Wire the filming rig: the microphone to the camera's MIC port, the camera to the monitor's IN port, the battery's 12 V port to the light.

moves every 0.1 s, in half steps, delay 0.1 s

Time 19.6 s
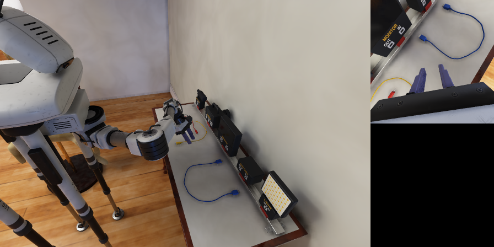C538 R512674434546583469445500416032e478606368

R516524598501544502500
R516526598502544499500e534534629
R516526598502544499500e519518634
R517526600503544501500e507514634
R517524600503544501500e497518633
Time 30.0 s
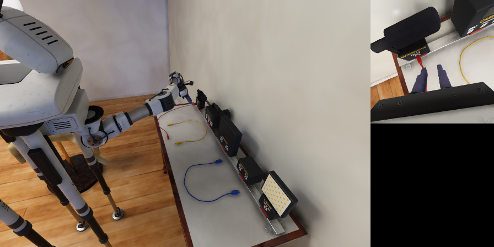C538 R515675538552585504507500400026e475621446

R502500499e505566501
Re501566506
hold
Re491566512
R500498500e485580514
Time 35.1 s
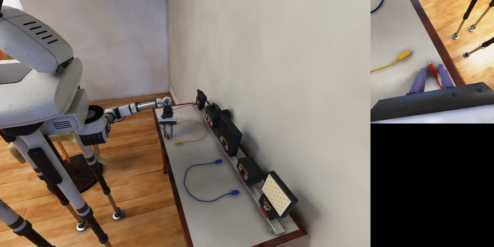C538 R475698465501586450400500498032e385664484

hold
hold
R500500500499500498468
hold
hold
hold
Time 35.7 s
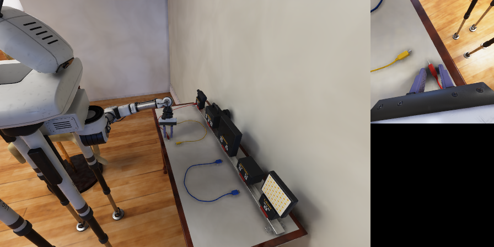C538 R475698465501586449400501498032e385664484

hold
hold
hold
hold
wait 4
R500474504e497460514
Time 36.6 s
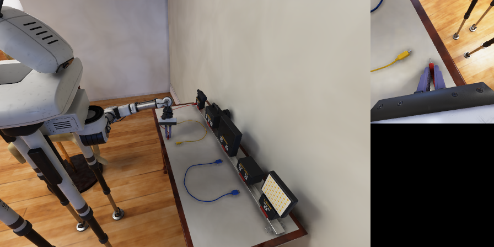C538 R475698465501586449400501498011e385664484

R506446510500496500500e498438520
R527428521501478502500e509442518
R553432526500458500500e517460513
R573448531500442500500e520472509
R583464532502434499500e522488505
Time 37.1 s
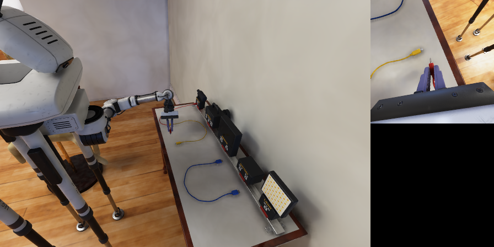C538 R482684470511586451402500478011e388652488

R585476532502430499500e524504502
R583482532501430497500e523500503
R579488534501430497500e518492503
R572492533502430499500e516484504
R568496531502430499500e521486504
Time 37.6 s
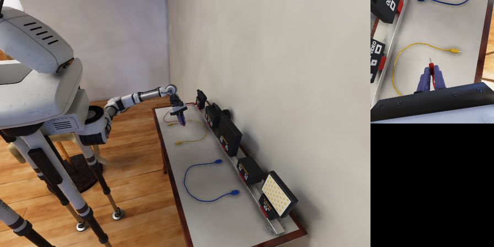C538 R504678478538586467433500425011e394650489

R565500530502432499500e521484504
R564504531501432497500
R559506532502430499500
R555510529502430499500
R552512527502434499500e542484500
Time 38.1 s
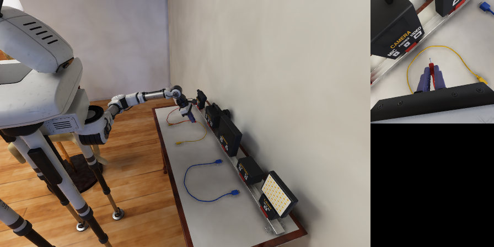C538 R520679486550587495489500401011e403646490

R540512523502444499500e539484499
R529508517502458499500e534488498
R516504511502476499500
hold
hold
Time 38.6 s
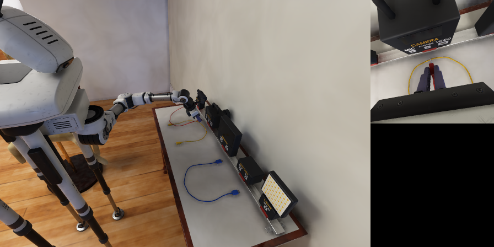C538 R528681490549586514527501404011e410644489

hold
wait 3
R502502511
R505506523
R504510533
R503510536
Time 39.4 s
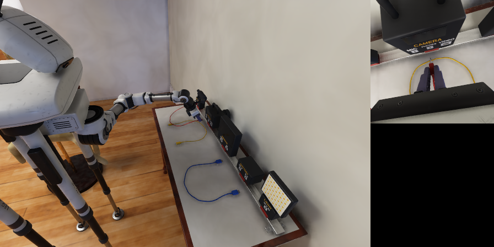C538 R529682493549586514527500404011e410644489

R501510537
R503508531
R506506525
R507504519500500500500
R510504513
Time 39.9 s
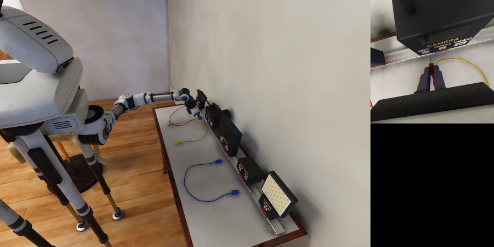C538 R530684501549586514527500404011e411646489

R512502509
R512500504
R512498504
R512498504e509492499
R514500503e513492499
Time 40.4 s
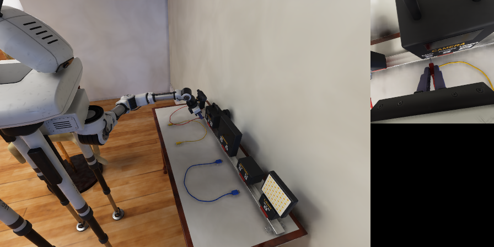C538 R533684503549586514527500404011e414645488

R514502503e515498498
R515500502e515496498
R516502504
R518502503
R521502504
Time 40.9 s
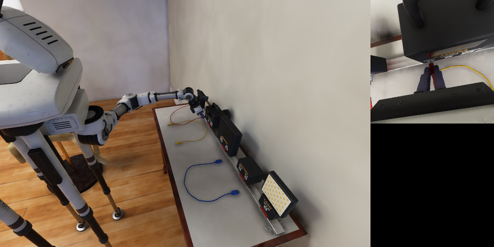C538 R536684504548587514527500404011e418644488

R522502505
R516502504
R515502502
R510502501
R504502500
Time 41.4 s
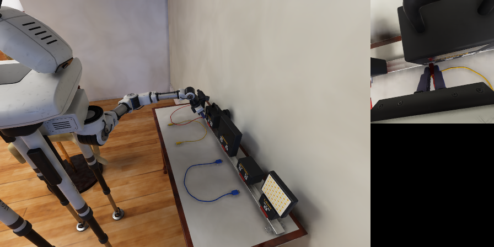C538 R537684504547587513527500404011e419644488

R501502497
R498502497
hold
hold
R501500497
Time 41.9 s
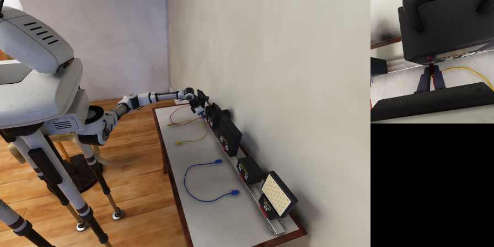C538 R537684504549586514527501404011e418644488

R501500497498502501515
hold
hold
hold
hold
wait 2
